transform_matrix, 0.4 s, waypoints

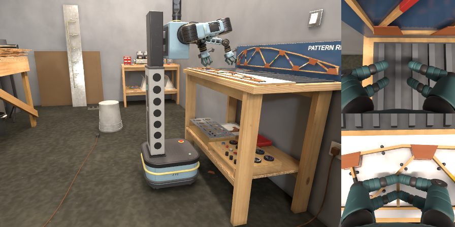R 363 133 887, 34 0 -94, 0 -100 0, 0, tips 19 -6 108, 19 7 109, -19 6 109, -19 -7 109. L 694 322 890, 42 0 -91, 0 -100 0, 33, tips 19 24 110, 19 -24 109, -19 -25 109, -19 25 109. Base. Camera -356 -1511 998, 23 93 -28, 97 -24 0
right matrix: 0.940 -0.002 0.342 0.363 -0.003 -1.000 0.003 0.133 0.342 -0.003 -0.940 0.887; gripper: 0.000; thumb: 0.019 -0.006 0.108; index: 0.019 0.007 0.109; middle: -0.019 0.006 0.109; ring: -0.019 -0.007 0.109
left matrix: 0.906 -0.001 0.422 0.694 -0.003 -1.000 0.004 0.322 0.422 -0.005 -0.906 0.890; gripper: 0.033; thumb: 0.019 0.024 0.110; index: 0.019 -0.024 0.109; middle: -0.019 -0.025 0.109; ring: -0.019 0.025 0.109
base: 0.000 0.000 0.000

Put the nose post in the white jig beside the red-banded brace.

right matrix: 0.939 -0.001 0.343 0.362 -0.002 -1.000 0.001 0.136 0.343 -0.002 -0.939 0.887; thumb: 0.019 -0.005 0.107; index: 0.019 0.005 0.107; middle: -0.019 0.005 0.108; ring: -0.019 -0.004 0.107
left matrix: 0.906 -0.001 0.423 0.694 -0.002 -1.000 0.002 0.325 0.423 -0.003 -0.906 0.889; thumb: 0.019 0.025 0.110; index: 0.019 -0.024 0.110
base: -0.004 0.072 0.000
